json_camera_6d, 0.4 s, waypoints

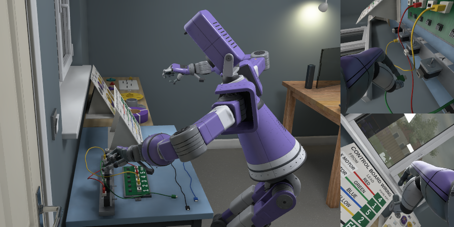R -21 -181 2108, -70 57 44, -71 -51 -48, 14, tips 17 27 106, 17 67 108, 7 43 74, -10 40 66. L -261 215 1556, -87 49 3, 15 32 -93, 3, tips 16 -34 124, 16 -59 125, 7 -45 62, -11 -43 55. Base. Camera 843, 3 -95 -32
{"right": {"position": [-0.021, -0.181, 2.108], "rotation": [0.045, 0.645, -0.763, -0.715, -0.513, -0.475], "gripper": 0.014, "thumb": [0.017, 0.027, 0.106], "index": [0.017, 0.067, 0.108], "middle": [0.007, 0.043, 0.074], "ring": [-0.010, 0.040, 0.066]}, "left": {"position": [-0.261, 0.215, 1.556], "rotation": [0.469, 0.809, 0.355, 0.153, 0.321, -0.935], "gripper": 0.003, "thumb": [0.016, -0.034, 0.124], "index": [0.016, -0.059, 0.125], "middle": [0.007, -0.045, 0.062], "ring": [-0.011, -0.043, 0.055]}, "base": [0.000, 0.000, 0.000]}

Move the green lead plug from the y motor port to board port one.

{"right": {"position": [-0.021, -0.181, 2.108], "rotation": [0.047, 0.648, -0.761, -0.715, -0.510, -0.479], "gripper": 0.014, "thumb": [0.017, 0.026, 0.107], "index": [0.017, 0.068, 0.107], "middle": [0.007, 0.043, 0.074], "ring": [-0.010, 0.041, 0.066]}, "left": {"position": [-0.248, 0.196, 1.549], "rotation": [0.422, 0.794, 0.437, 0.174, 0.402, -0.899], "gripper": 0.000, "thumb": [0.018, -0.047, 0.120], "index": [0.018, -0.046, 0.120], "middle": [0.007, -0.045, 0.063], "ring": [-0.011, -0.042, 0.056]}, "base": [0.000, 0.000, 0.000]}
